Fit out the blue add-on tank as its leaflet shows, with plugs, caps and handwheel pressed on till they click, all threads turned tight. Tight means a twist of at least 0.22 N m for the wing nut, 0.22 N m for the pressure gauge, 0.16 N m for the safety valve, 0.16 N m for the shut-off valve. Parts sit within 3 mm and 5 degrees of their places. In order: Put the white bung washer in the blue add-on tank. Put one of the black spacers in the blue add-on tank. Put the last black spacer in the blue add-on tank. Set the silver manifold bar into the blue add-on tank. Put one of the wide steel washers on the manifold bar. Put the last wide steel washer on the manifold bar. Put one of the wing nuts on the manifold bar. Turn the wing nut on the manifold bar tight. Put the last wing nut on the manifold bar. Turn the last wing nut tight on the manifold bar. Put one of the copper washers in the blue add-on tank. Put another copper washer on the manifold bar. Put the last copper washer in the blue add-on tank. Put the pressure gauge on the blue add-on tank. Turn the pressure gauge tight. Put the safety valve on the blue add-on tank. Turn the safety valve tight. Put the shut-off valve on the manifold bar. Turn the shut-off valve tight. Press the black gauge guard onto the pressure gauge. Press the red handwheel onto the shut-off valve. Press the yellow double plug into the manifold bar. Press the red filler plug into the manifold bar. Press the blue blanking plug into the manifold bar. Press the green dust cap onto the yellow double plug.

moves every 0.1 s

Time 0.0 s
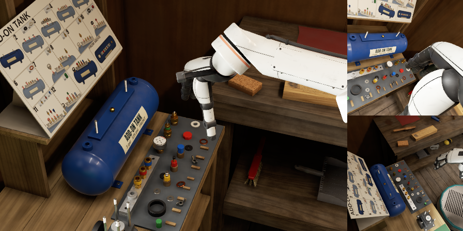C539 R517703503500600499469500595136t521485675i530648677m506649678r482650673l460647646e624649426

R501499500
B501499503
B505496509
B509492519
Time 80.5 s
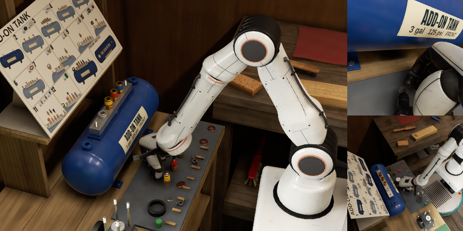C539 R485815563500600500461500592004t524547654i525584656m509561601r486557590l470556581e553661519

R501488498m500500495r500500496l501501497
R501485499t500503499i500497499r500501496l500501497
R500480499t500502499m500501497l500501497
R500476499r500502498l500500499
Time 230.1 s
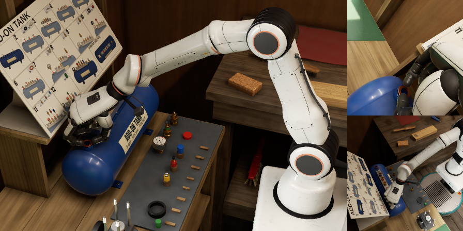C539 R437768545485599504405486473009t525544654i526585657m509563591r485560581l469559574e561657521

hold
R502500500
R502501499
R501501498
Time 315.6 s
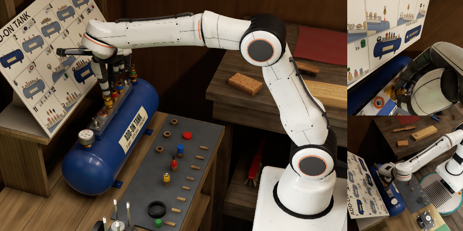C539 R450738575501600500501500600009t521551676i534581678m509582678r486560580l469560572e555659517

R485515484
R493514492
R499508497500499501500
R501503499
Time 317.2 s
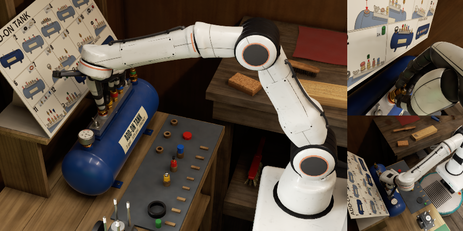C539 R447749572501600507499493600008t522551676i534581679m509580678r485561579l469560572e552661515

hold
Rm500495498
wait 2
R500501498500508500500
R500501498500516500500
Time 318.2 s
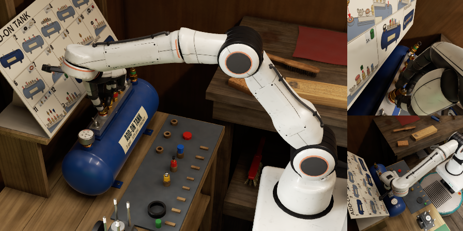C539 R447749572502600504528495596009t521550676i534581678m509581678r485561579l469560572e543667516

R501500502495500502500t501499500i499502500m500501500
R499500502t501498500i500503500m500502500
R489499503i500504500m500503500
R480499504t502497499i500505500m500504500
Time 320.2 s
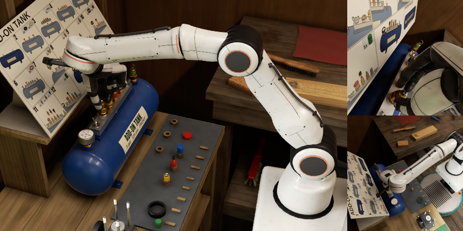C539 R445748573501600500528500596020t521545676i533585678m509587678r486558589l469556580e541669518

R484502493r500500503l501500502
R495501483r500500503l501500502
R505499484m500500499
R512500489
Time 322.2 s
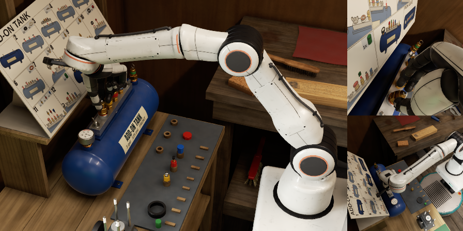C539 R445748574500600500528500596021t521545677i533587678m509587678r486557593l470555585e542668518

R483504493
R494501483
R505499484
R512500489
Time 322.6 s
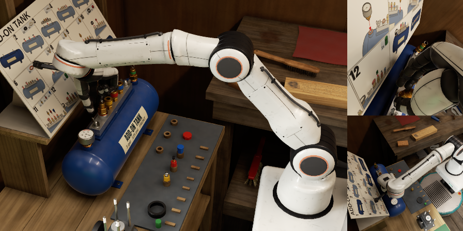C539 R441749570500600501527499596024t521546676i533587678m510595681r486557593l470555585e539671517

R516501491m499490496
R517502491m498488496
R516502491m498485495
R516501491m499485495
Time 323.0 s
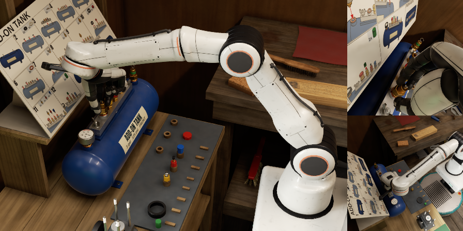C539 R447749569499600501527499596025t521546676i535592679m508592680r486557593l470555585e544666516

R518501490i498495499m500487495
R518502492i497489498m500499500
R515500502i497486497m500505502
R509498513i498488497m501507502
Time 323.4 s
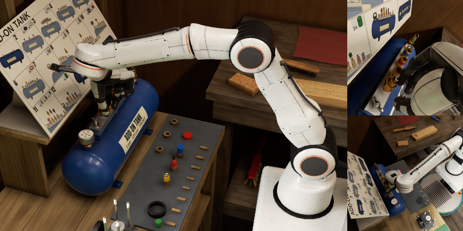C539 R453749568500600500528500596018t521546676i533588678m508582676r486557593l470555585e549662515

R492497516i500494499m501505502
R476498511i501502501
R470501507i501504501
R473503503
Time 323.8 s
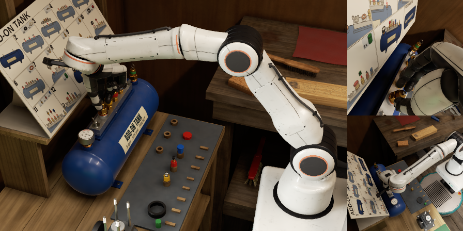C539 R445748573501600500528500596020t521545676i533585678m509587678r486557593l470555585e541669518

R484503493i500502500
R495501483
R505499484
R512500489m499494497
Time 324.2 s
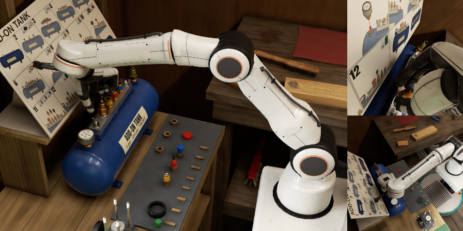C539 R441749570500600501527499596024t521546676i533587678m511596681r486557593l470555585e539671517

R516501491m498490496
R517502491m498487495
R516502491m498485495
R516501491m499484495
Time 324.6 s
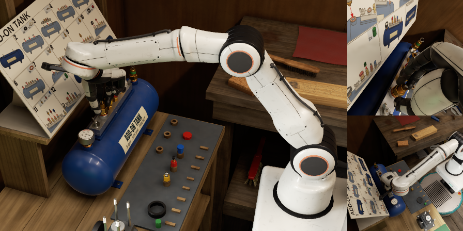C539 R447749569499600501527499596025t521546676i535592679m509592679r486557593l470555585e544666516

R517501490i498494499m499487495
R517502493i497489498m500500501
R515499502i497486497m501506502
R510498513i498487497m501507503
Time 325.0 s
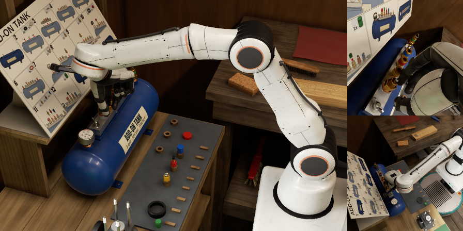C539 R453749568500600500528500596018t521546676i533587678m508583677r486557593l470555585e549663515

R493497515i499495499
R476498511i500502501
R469501507i501504501
R473504503i501504501
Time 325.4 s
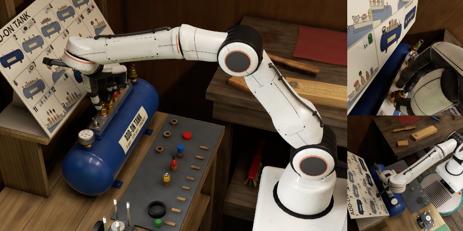C539 R445749573501600500528500596019t521545676i533585678m509587678r486557593l470555585e541669518

R484503493
R495501483
R505499484
R512500489
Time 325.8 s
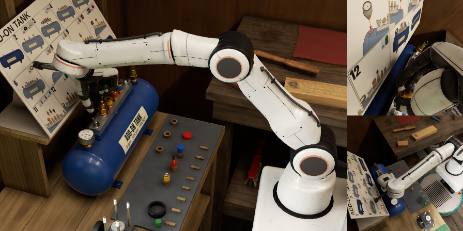C539 R441749570500600501527499596024t521546676i534587678m510596681r486557593l470555585e538671517

R516501491m499490496
R517502491m498487496
R517502491m498485495
R516501491m499485494
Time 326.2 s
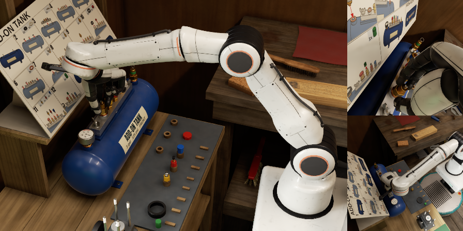C539 R447749569499600501527499596024t521546676i535592679m508591680r486557593l470555585e544666516

R517501490i498495499m500488495
R518502492i497489497m500501500
R515500502i497486496m500505502
R509498513i497487496m500506503
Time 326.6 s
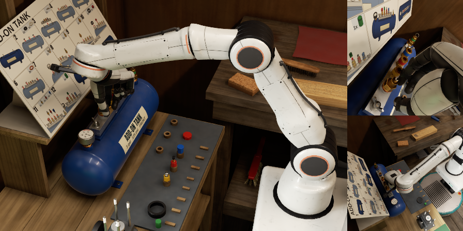C539 R453749568500600500528500596019t521546676i534588678m508583676r486557593l470555585e549663515

R493497516i499493498
R479498511i500502501
R482499504i501504502
Ri501505502
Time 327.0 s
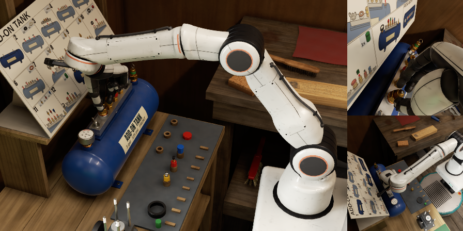C539 R447749573501600499528500596020t521545677i533585677m508587678r486557593l470555585e543667518

hold
hold
R500500497500483500500t500502500i500499500
R500500496500466500500t500503500
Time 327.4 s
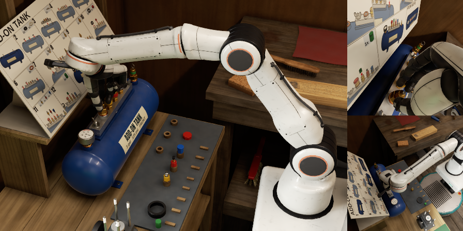C539 R447749573501600500517500599021t521545677i534587678m508587678r486557593l470555585e546665517

R502499497500460501500
R502499498500458501500t500501500
R501498498500460501500
R501498499500461502500
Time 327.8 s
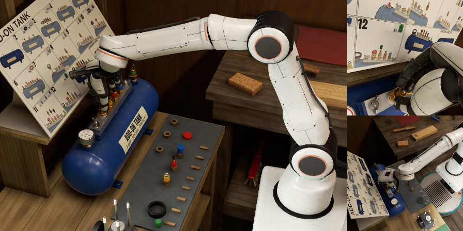C539 R447749572502600500457501590018t522547677i533586678m508587678r486557593l470555585e561656516

R501498499499467502500
R501498499499473502500
R501498499500475502500
R502499500500477501500
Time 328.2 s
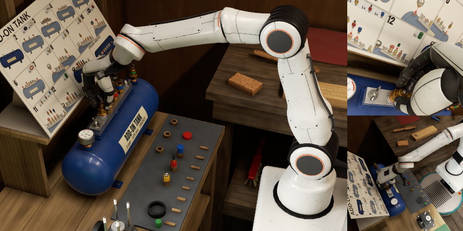C539 R447749572501600500421501562018t522547677i533586678m508587678r486557593l470555585e568654518

R501499500499478501500
R501500499499478501500
R501500499499478501500
R501501500499478501500
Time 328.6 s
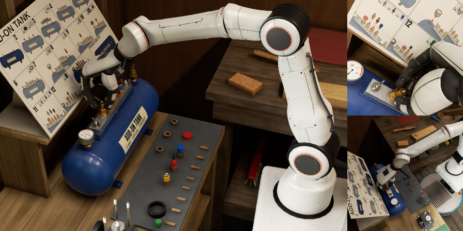C539 R447749573501600501405501532018t522547677i533586678m508587678r486557593l470555585e568654521

R500501500499477501500
R500501499499477501500
R500500499499482501500t500505500i500494500m501495500
hold
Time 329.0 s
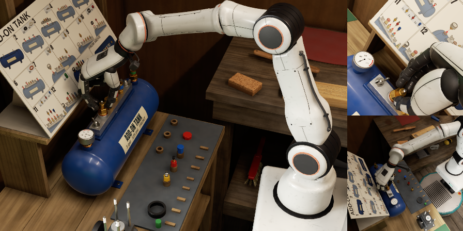C539 R447749573501600501400501500017t522547677i534585678m509586678r486557593l470555585e565656525

R501499499t499500500i500494500m500495500
Ri500500499m500498500
Rt501515495i499493497m499494497r500501499l501501498
Rt503528490i498487495m499489494r500500496l501501496
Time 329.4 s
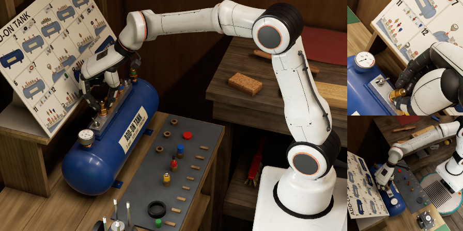C539 R447749573500600500400500499012t521548677i534581678m509582678r486557593l470555584e565657525

Rt504537486i497483494m499483492r500500496
Rm499483491r500500496l501501496
Ri496486494r500500496l501501496
Rr500501496
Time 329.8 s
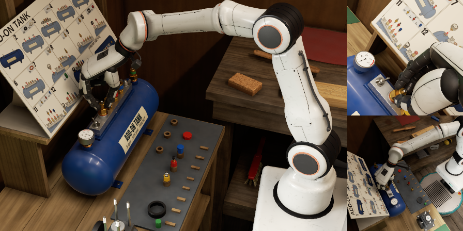C539 R447749573500600500400500499009t521551677i534579678m509583678r486557588l470557579e565656525

R501500499500505499500i496485494m499482491r500501496l500501497
R501500499500516499500r500501496l500501497
R501500499500523500500
R501500498501523500500r500501496l500501497
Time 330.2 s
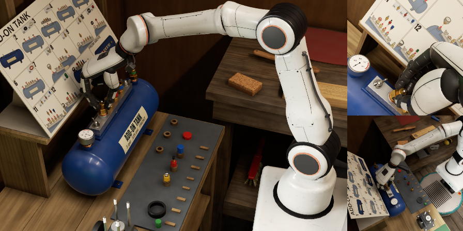C539 R447749573500600499402500519009t522551677i534579678m509583678r486558583l470558575e567655523

R501500498501522499500
R501500498500522499500
R501500498500522499500r499502499l500501499
R500500498501521499500
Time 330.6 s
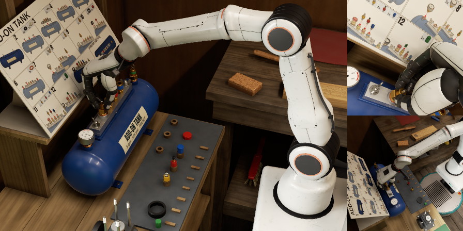C539 R447749573499600499414500551009t521551677i534579678m509583678r486559580l469559573e569654519

R500500498501523499500
R500500498500524499500
R500500498500525499500
R500500498500523499500
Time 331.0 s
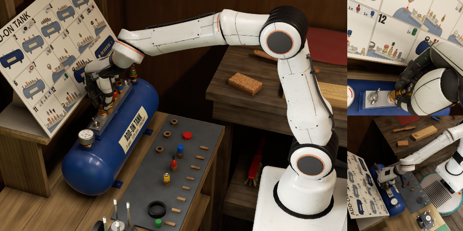C539 R447749573499600499438500579009t521551677i533579678m509583678r486560580l469560573e566655517

R500500498500513499500
hold
hold
R500500499500509499500
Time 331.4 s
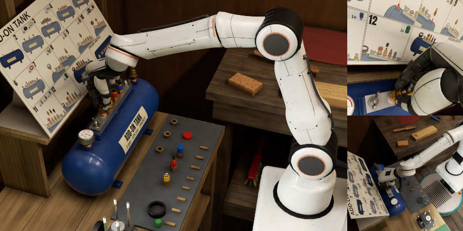C539 R447750573499600500448500585009t520551676i533579677m509583678r486560580l469560573e564655516

R501500499500519499500
R501500498500522499500
R500500499499523499500
R500500499499523500500
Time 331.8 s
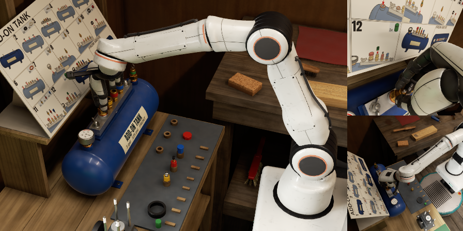C539 R447750572500600500476499597009t520551676i533579677m509583679r486560580l469560573e558658516

R500500499499522500500
R500500499499521499500
R500501499499520499500
R501501499499513499500
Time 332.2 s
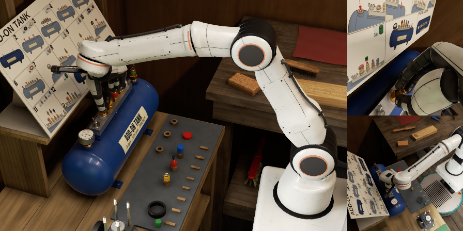C539 R447750572499600501509500600009t520551676i533578677m509583679r486560580l469560573e549663516

Rt507534486i497486494m498481490r500501499
hold
R501500499499500500500
Rt505526491i498489496m500486493
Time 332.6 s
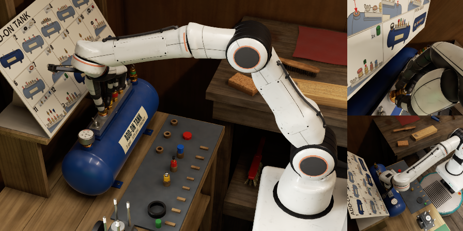C539 R447750572500600500513500599009t521551676i533579678m508583678r486561580l469560572e548664517

Rt501509498i499496499m500495498
Rt499499500i500501500m500501500
Rt499499500m500502500
Rt500498500i500502500m500503500
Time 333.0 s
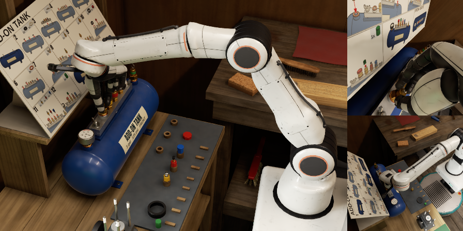C539 R447750572500600500513500599012t520548677i533580678m508584678r486561580l469560572e548664517

Rt500498500i500502500m500503500
Rt500495500i500507500m500505500r500499502l500499502
R501500498t501496499i500508500m500503500l500500504
Rt501498500r500497508l500498505
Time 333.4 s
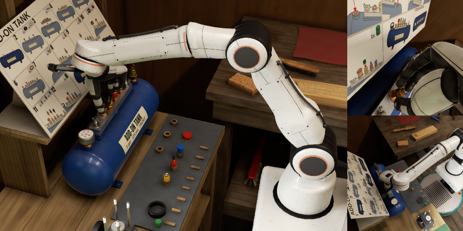C539 R447750572500600499513501599022t520544677i533586678m509589678r486560581l468559574e548664517

Ri500502500r500498506l501497508
hold
R501499499500497500500r500500503l501500504
R501499499500493500500t501503500i500498501m500498500r500499507l501499504
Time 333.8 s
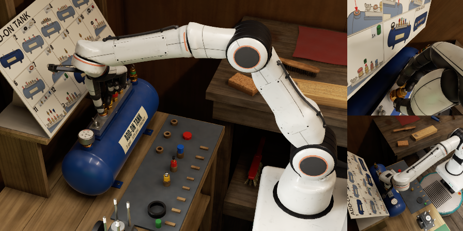C539 R447750572500600499511501599023t521544677i533589678m509589678r486558588l469556582e548664517

R501499499500483500500t501504499i501500500m500498499r500499506l501499503
R501499499500474501500t501510497i500497499m500496498r500500501l501499499
R501498500500468501500t500501500i500498500m501500500r500500501l501500500
R501498500500464501500
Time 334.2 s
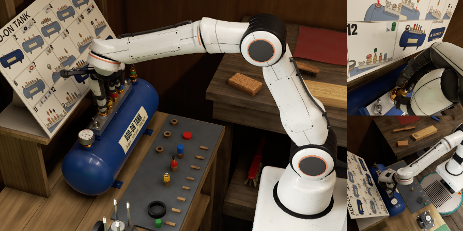C539 R447750572501600499475501597016t522549676i534586678m509585677r486557592l470555583e557658516

R502499500500464501500t499498501m500501501l500500501
R502499499500466501500
R501498499500469501500t499499500
R501498499500474502500t499500500
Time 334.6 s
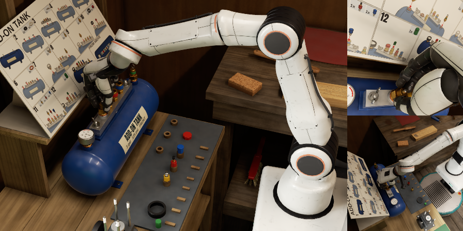C539 R447750572502600500430501572018t521546677i534586678m509586678r486557594l470555584e566655517

R501499500499476502500
R501498500499478501500
R501498500499478501500
R501498499499479501500
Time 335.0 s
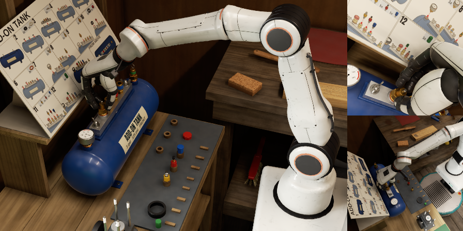C539 R447750573501600500410501543018t521546677i534586678m509586678r486557594l470555584e568654520

R501499500499479501500
R500499499499478501500
R500499499499478501500
R500498499499479501500t500504500i500496500m500498500
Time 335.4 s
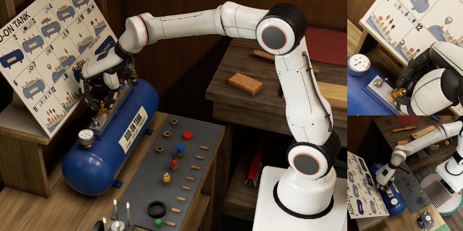C539 R447750573501600501401501511018t521546677i534586678m509586678r486557594l470555584e566656523

R501498499499486501500t500506500i500494500m500495500
R501499499i500494500
Rt500500499i500498499m500495500
Rm500495500
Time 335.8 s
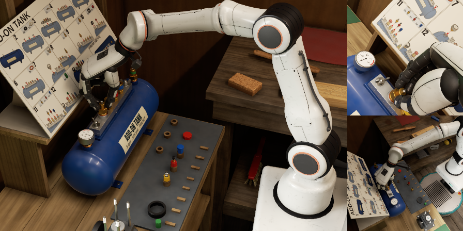C539 R447749573500600500400500498011t521549677i534582679m509581678r486557594l470555584e565656525

Rt500504499i500497499m501500500
Rt501517496i499491498m500495497r500501498l500500499
Rt503527492i497487496m499491495r500500496l501500496
Rt503527491i497487495m499488494r500500496l501501496
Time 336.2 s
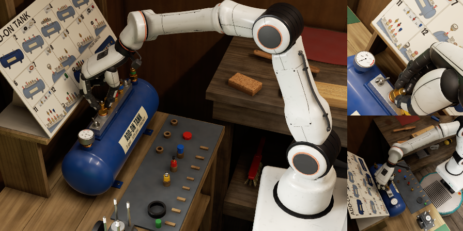C539 R447749573500600500400500499009t521550677i534580678m509581678r486557592l470555583e565657525

Ri497487495r500500496l501501496
R500500499500502500500t504527490i497486495m499487493r500500496l501501496
R500500498500510500500r500500496
R501500498500519499500t504532487i496485494m499485492r500501496l500501497
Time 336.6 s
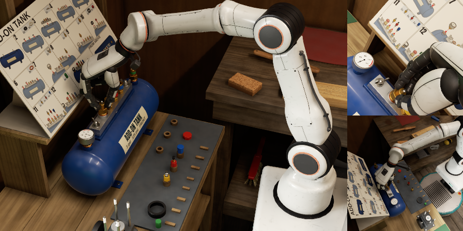C539 R447749573500600500400500505008t520551677i534579678m508581678r486557586l470557578e566656524

R501500499500523499500t506535486i496483493m499484492r499501496l500501497
R501500499501523500500t507535486r499501496l500501497
R501500498501522500500r499501496l500501497
R500500498501522499500m500484492
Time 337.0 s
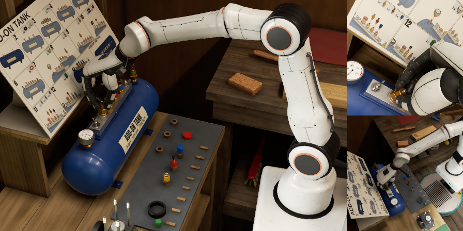C539 R447749573499600499408500539007t519551677i534579678m507581678r486558582l469558574e569654520

R500500499501522499500
R500500498501523499500r500502499l500501499
R500500498501524499500
R500500498501525499500
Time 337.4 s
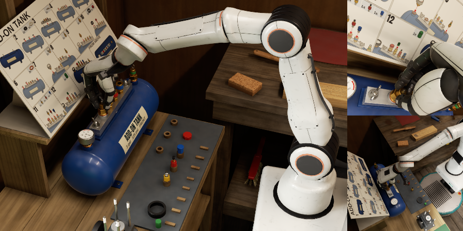C539 R447749573499600499427500568007t519551677i534579678m508581678r486560580l469559572e568654517

R500500499501527499500r500502499
R500500499500523499500
R500500499500513499500
hold
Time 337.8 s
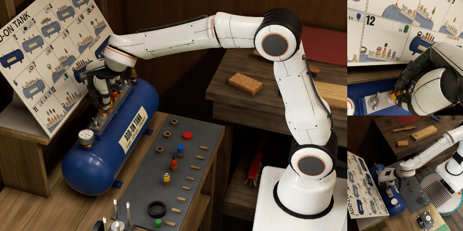C539 R447749572499600500452500588007t519551677i534578678m508581678r486561579l469559572e563655516

hold
R500500499500511500500
R500500499500523500500t509535486i496483493
R500500499500527499500
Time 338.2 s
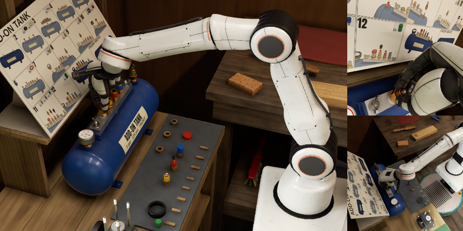C539 R447750572499600500468500595007t519551677i534578678m508581678r486561579l469559572e560657516

R500500499500527499500
R500500499500528500500
R500501499500525500500
R501501499499516499500
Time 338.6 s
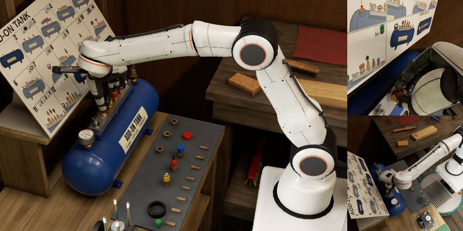C539 R447750572499600501507499600007t517552676i534577678m508582678r486561579l469559572e550662516

hold
Rt513535486m500482491
hold
Rt510527490i497488495m499486493
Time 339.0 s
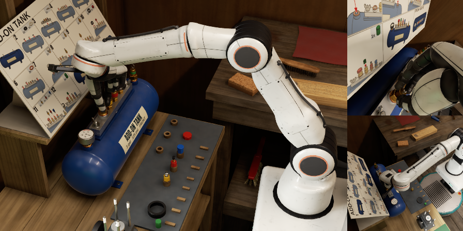C539 R447750572500600500512500599007t517552676i534577678m509582678r486561579l469559572e548664517

Rt503509498i499496499m499495498
Rt499500500i500501500m499500500
Rt500499500m500502500
Rt500498500i499502500m500503500
Rt501498500i499502500m500503500
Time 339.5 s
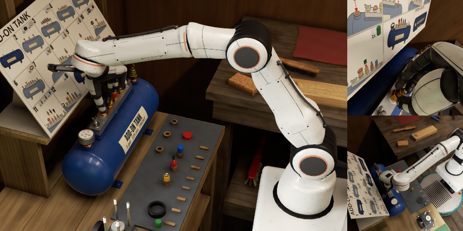C539 R447750572500600500512500599012t515549677i534580678m508584678r486561579l469559572e548664517

Rt502495500i500507500m500505500r500499502l500499502
Rt504494500i500509500
Rt505495500i500509500r500497508l501497507
Rt503499500i500504500m501501500r500498505l501499504
